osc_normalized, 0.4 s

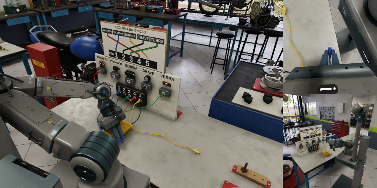R 293 65 92, -14 -40 -90, -95 32 0, 11. Base. Camera -230 -280 714, 77 35 -54, 41 -91 -1

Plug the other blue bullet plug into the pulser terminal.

[0.218, 0.177, 0.425, 0.002, -0.003, 0.447, 1.00, 0.000, 0.000, 0.000]
